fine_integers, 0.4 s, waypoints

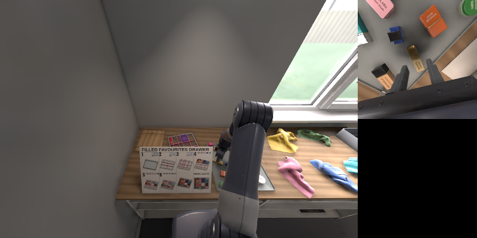R 492 -138 73, 0 0 -100, -81 59 0, 40. Base. Camera 27 152 825, 77 -1 -64, -1 -100 0
49172,-13760,7262,-14230,27946,4,4006,0,0,0

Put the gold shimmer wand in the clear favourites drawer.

49465,-14107,3070,-15582,27272,-52,4006,-4,-23,-3
